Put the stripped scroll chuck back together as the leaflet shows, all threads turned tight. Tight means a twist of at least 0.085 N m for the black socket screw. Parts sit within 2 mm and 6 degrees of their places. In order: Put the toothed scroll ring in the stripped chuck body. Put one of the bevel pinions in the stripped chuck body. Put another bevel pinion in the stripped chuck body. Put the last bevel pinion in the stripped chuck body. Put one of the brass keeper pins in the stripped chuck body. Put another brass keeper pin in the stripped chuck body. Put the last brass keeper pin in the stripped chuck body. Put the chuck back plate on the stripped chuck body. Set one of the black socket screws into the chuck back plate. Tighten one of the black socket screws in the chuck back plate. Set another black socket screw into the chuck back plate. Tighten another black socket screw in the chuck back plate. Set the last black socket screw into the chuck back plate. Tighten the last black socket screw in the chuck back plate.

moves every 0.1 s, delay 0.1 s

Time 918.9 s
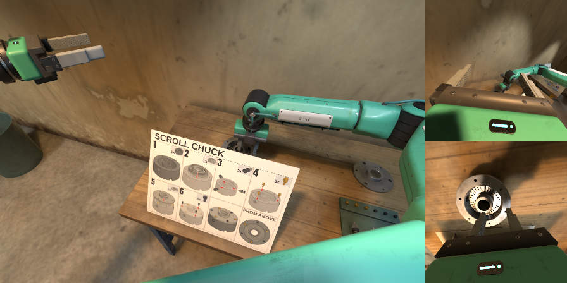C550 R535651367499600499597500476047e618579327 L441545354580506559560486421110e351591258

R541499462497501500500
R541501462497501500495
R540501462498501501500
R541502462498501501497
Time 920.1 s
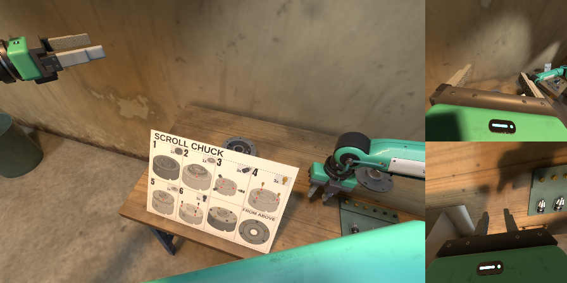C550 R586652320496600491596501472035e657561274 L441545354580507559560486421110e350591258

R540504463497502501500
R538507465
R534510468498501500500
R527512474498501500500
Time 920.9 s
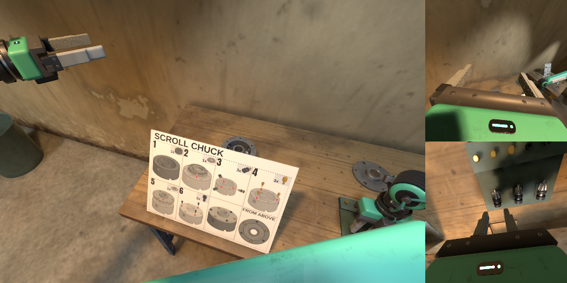C550 R613660297495599486595501469035e660544251 L441545354580507559560486421110e350591259

hold
hold
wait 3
R499500499
R499502499
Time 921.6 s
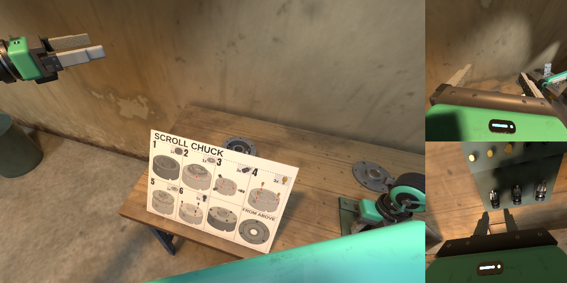C550 R613661296495599486595500469035e660544251 L441545354580507559560486421110e350591259

R500506498499500500500
R500510497
R499513498500499500500
R499513499
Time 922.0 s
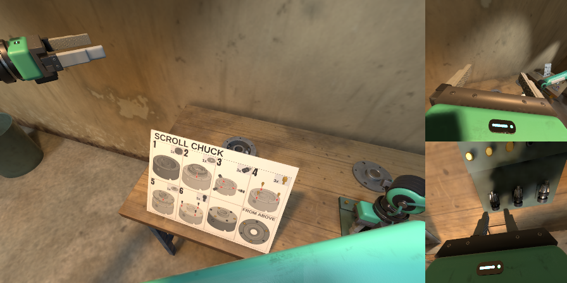C550 R613665296495599485595500469035e660545253 L441545354580507559560486421110e350591259

R500511499
R500507498
R500503498500500500465
hold
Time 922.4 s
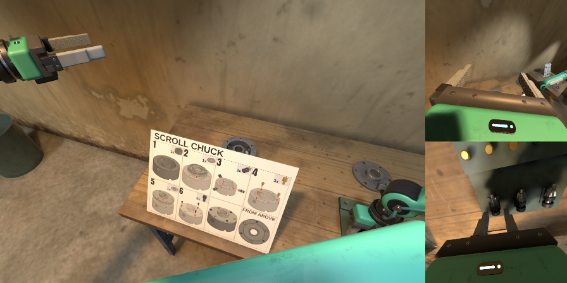C550 R613669295495599485595500470033e660548256 L441545354580507559560486421110e350591259

hold
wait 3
R499498500
R499496500
R499490500
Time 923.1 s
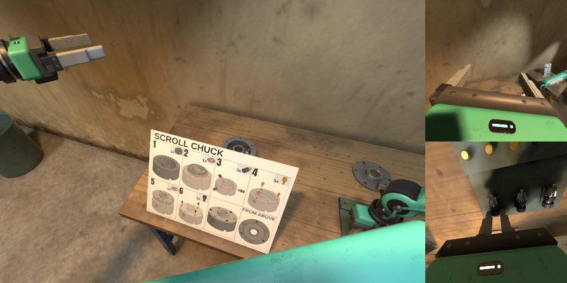C550 R613669295495599485595500470019e660548256 L441545354580507559560486421110e350591259

R498482500
R495476505
R488474514500499500500
R481477524
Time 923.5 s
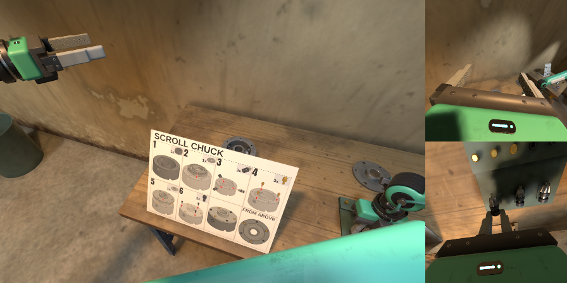C550 R611661298495599485595500470019e660545253 L441545354580507559560486421110e350591259

R474482533500499500500
R469487539500498500500
R467491543
R465494543500499500500
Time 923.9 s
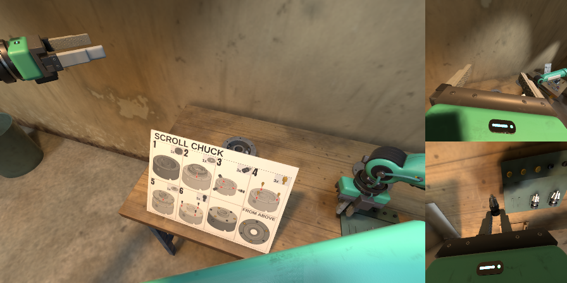C550 R602655310495599485596500472019e660552261 L441545354580507559560486421110e351591259

R463495541500498500500
R460496538
R457496534501499500500
R454496529501499500500
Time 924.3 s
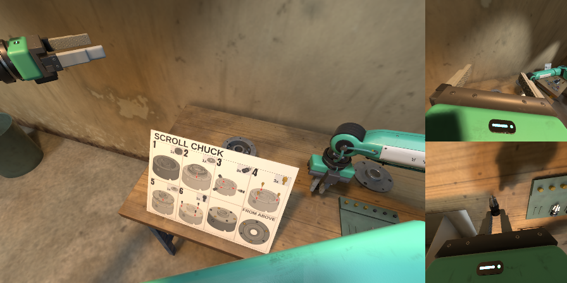C550 R584653330496599484596500474019e655565280 L441545354580507559560486421110e350591258

R451496525501498500500
R449496520
R447496515500499500500
R446496510500498500500
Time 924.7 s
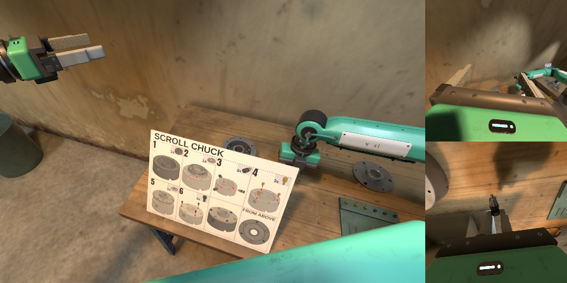C550 R563651340496599485597500475019e645576299 L441545354580507559560486421110e351591258

R445497506
R445500502501499500500
R445504501501499500500
R449509502500498500500
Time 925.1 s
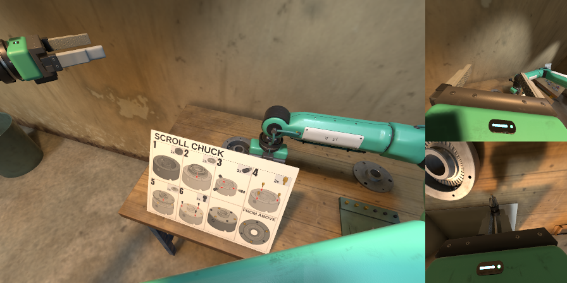C550 R539651343496599485597500478019e630586315 L441545354580507559560486421110e351591258

R456516501
R466520501
R479521501501499501500
R490517500
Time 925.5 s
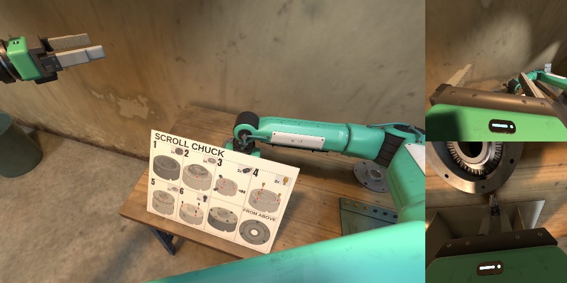C550 R522659344497599484598500479019e614594324 L441545354580507559560486421110e351591258

R497511499
hold
R500501500
hold
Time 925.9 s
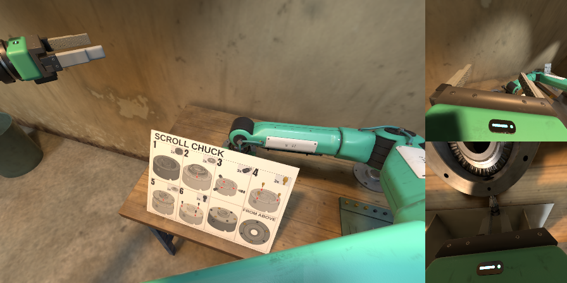C550 R520663344496599485598500480019e611597325 L441545354580507559560486421110e351591258

R501499499
hold
hold
hold
R501499500
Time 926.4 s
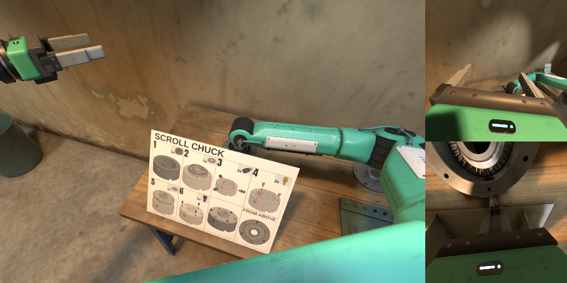C550 R520663344496599485598500480019e611597325 L441545354580506559560486421110e351591258

R502499501501499500500
R503499503
R503500504
R502499505
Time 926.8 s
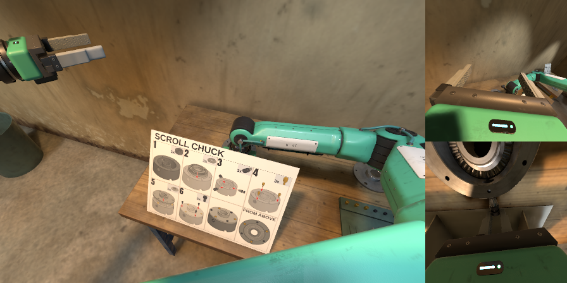C550 R521663345497599485598500481019e611597325 L441545354580506559560486421110e351591258

R501499505
R501499504
R501499504
R502499505
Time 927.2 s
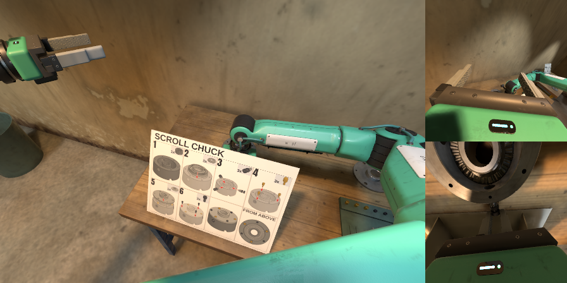C550 R521663347497599485598500481019e611596325 L441545354580506559560486421110e351591258

R502499505
R502499504
R501499504
R501499505
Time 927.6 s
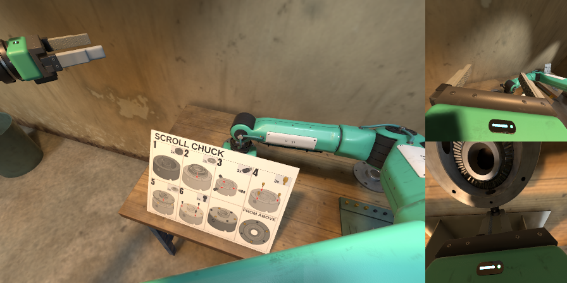C550 R522663349497599485598500481019e611596325 L441545354580506559560486421110e351591258

R501499505
R501499504
R502499504
R502499504
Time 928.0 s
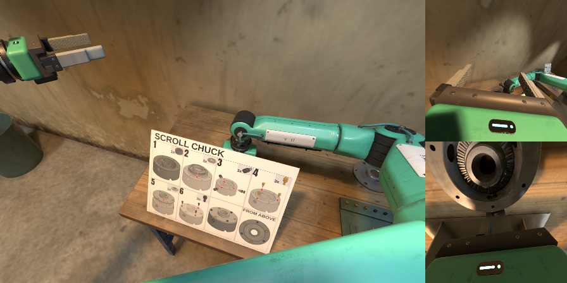C550 R522663351497599485598500481019e610596326 L441545354580506559560486421110e351591258

R502499505
R502499504
hold
hold
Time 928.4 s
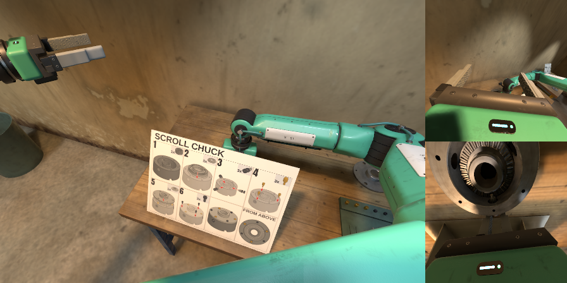C550 R523663354497599485598501481019e610596326 L441545354580506559560486421110e351591258

hold
R501499499500500500510
R501499499500500500509
hold
R500499499
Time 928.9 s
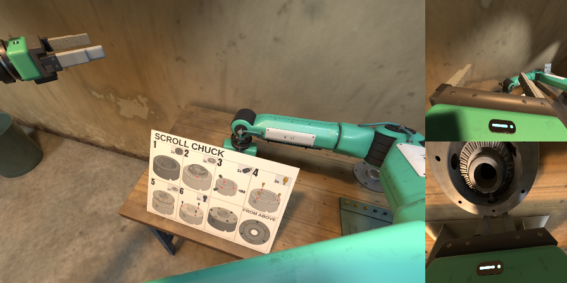C550 R523663354497599485598501481028e610596326 L441545354580506559560486421110e351591258

R500499499501500499500
R500500498503500499500
R499501496506500499500
R499502494509500498500
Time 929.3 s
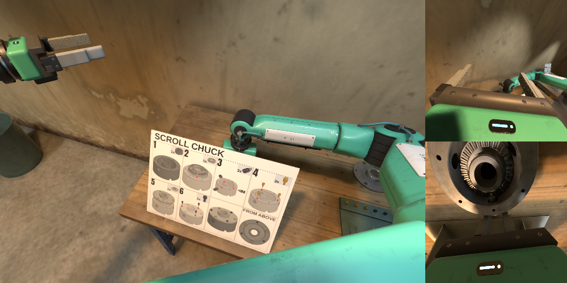C550 R523663353498599488598500481028e610595326 L441545354580506559560486421110e351591258

R500501493509501498500
R500500495507501499500
R500500497504500499500
hold
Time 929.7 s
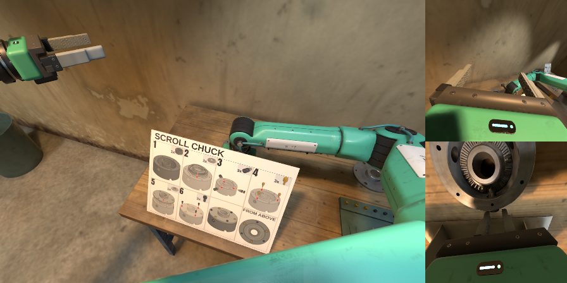C550 R522664352500600499598500480028e611596325 L441545354580506559560486421110e351591258

R500499499500500500480
hold
hold
hold
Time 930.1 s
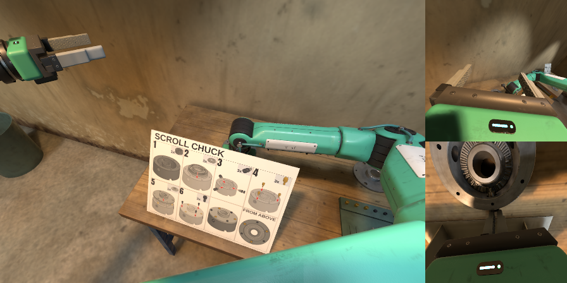C550 R522664351500600500598500480005e611596325 L441545354580506559560486421110e351591258

R501499500
R501499502
R502499504
R502500506
R502500506
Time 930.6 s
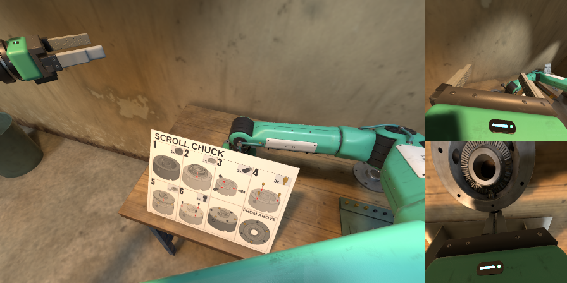C550 R522664352500600500598500480005e611596325 L441545354580506559560486421110e351591258

R501499505
R501499503
hold
hold
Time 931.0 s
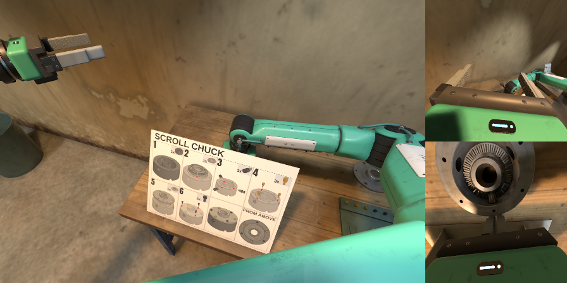C550 R523664355500600499598500480005e610596326 L441545354580506559560486421110e351591258

hold
R501499500501500500500
R501498499
R501496497501500500503
R503490495
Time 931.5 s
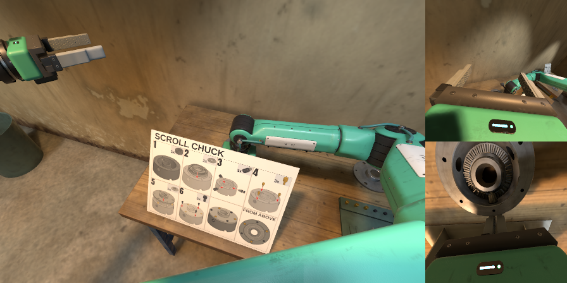C550 R523664355500600500598500480005e611596326 L441545354580506559560486421110e351591258

R508484494500500500506
R520480493500501500500
R532479493500501500506
R543483492500501500500
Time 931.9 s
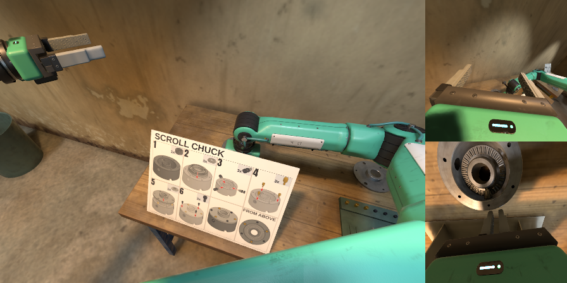C550 R527658353500600500598500480012e615593324 L441545354580506559560486421110e351591258

R550488491500501500504
R553493491499501500500
R554496491499501500504
R554499489500502500500
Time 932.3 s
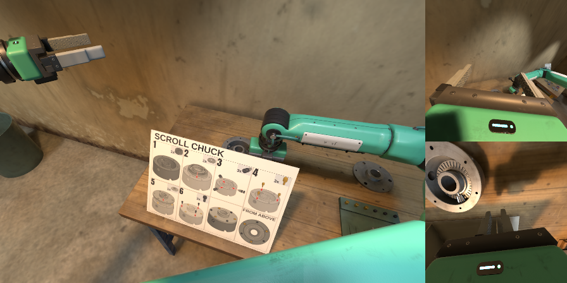C550 R547653350500600500598500478022e632585313 L441545354580506559560486421110e351591258

R553499487500502500504
R552500484
R551500481500501500500
R549500476
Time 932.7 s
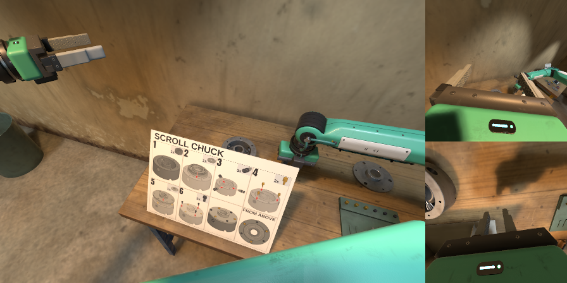C550 R569652345500600500597500476030e646576296 L441545354580506559560486421110e351591258

R547500473500501500500
R545500470500502500500
R543500467500502500503
R540500463
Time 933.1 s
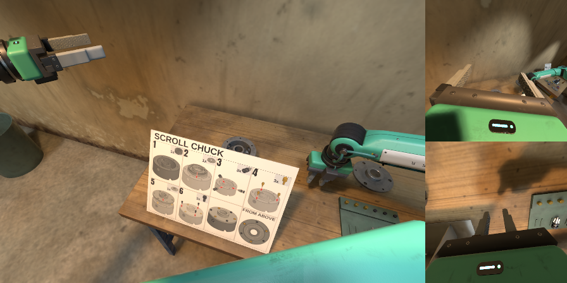C550 R590653334500600500597500474030e656564277 L441545354580507559560486421110e350591258

R538500460500501500500
R536500458500502500500
R533500457
R532502456500501500500
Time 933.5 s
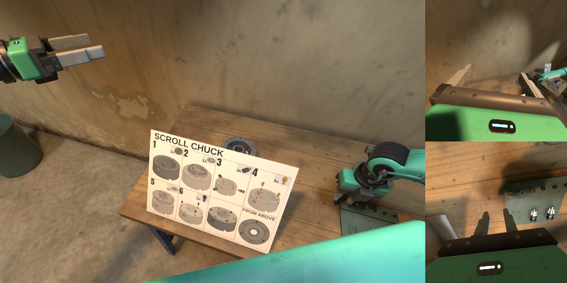C550 R605653320500600501596500473033e660548259 L441545354580507559560486421110e350591259

R531504456499501500500
R529507460499502500500
R526510464
R520512473500501500500
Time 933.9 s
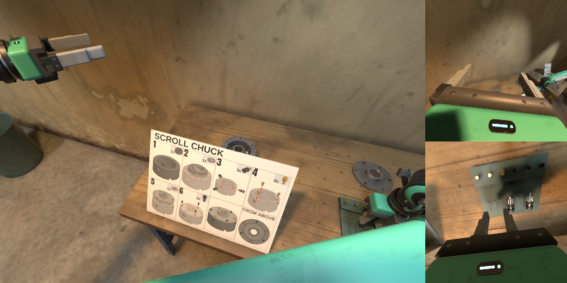C550 R620655300500600500596500471033e658533247 L441545354580506559560486421110e351591259

R513512482
R507509490
R502506495
hold
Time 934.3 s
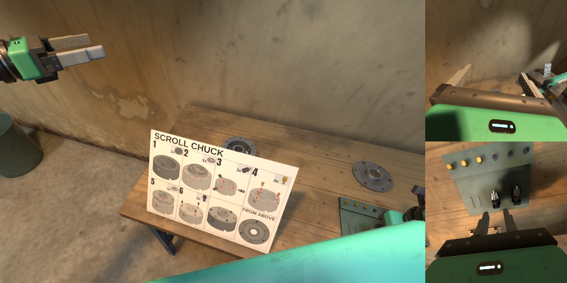C550 R626660291499600500595501470033e657530245 L441545354580507559560486421110e350591259

hold
hold
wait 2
R500500499
R500502499
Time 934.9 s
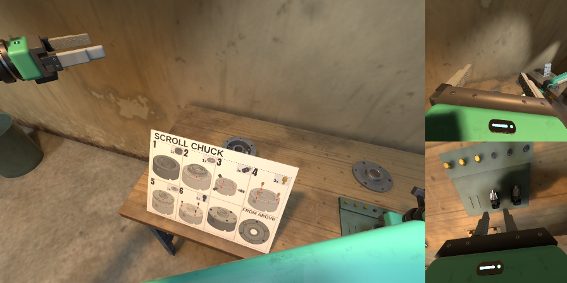C550 R626661291500600500595500470033e657531245 L441545354580507559560486421110e350591259

R499506499
R499510499
R499513499
R499514500
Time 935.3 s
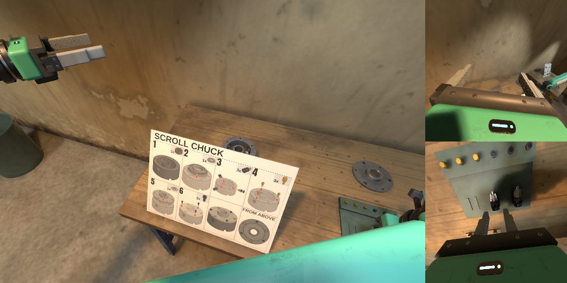C550 R626665291500600500595500470033e658533247 L441545354580507559560486421110e351591259

R499512499
R500507499
R500503499500500499467
hold
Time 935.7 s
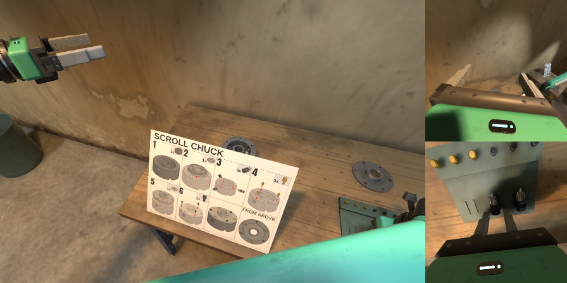C550 R626669291500600500595500470033e659537250 L441545354580507559560486421110e350591259

hold
hold
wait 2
R499496499
R499492499
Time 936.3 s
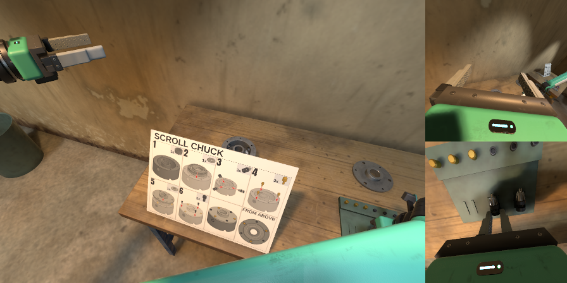C550 R626669291500600500595500470019e659537251 L441545354580507559560486421110e350591259

R499484500501497500500
R498476502501492500500
R494467508501483499500
R489461517501475499500
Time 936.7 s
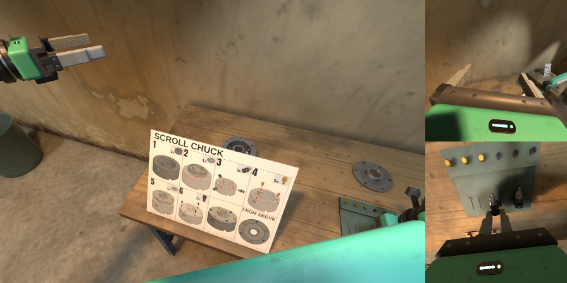C550 R626663292500600500597500475019e658533247 L441545354580507559560486421110e350591259

R483463528501468498500
R478468537501464498500
R474475543501462497500
R472481546501462497500
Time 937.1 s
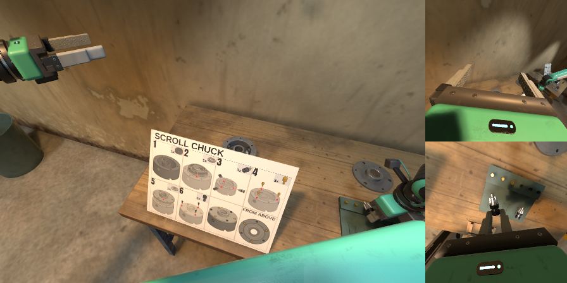C550 R618647306503600502597497526018e657529247 L441545354580507559560486421110e351591259

R471486548501462497500
R471490549501462497500
R470492549501462497500
R469493548501462496500
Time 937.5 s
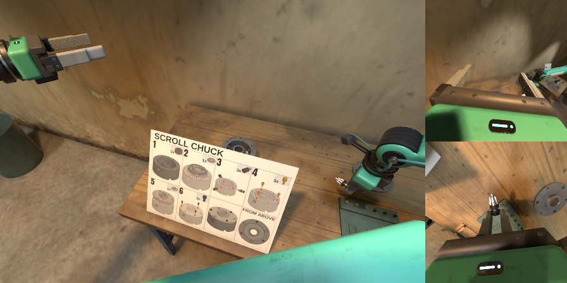C550 R605642327505600505567493573019e659543260 L441545354580507559560486421110e350591259

R467494548500462496500
R465494547500462495500
R462495544500462495500e479547550
R460495542500463495500
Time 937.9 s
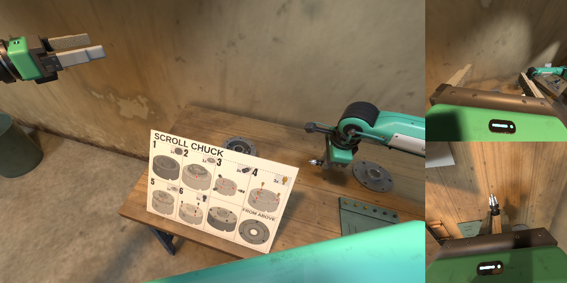C550 R591639347508599508517490598019e656565278 L441545354580507559560486421110e350591258

R457496540499463495500
R455497536499462494500
R454497534499462494500
R452497532499463494500
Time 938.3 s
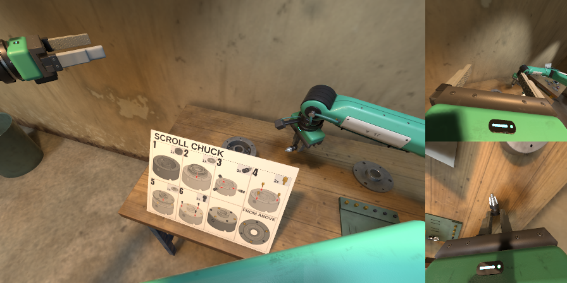C550 R575638362510599511469493595019e644581299 L441545354580507560560486421110e350591258

R450498529498463494500
R449499527498463494500
R448500524498463493500
R446500521498462493500
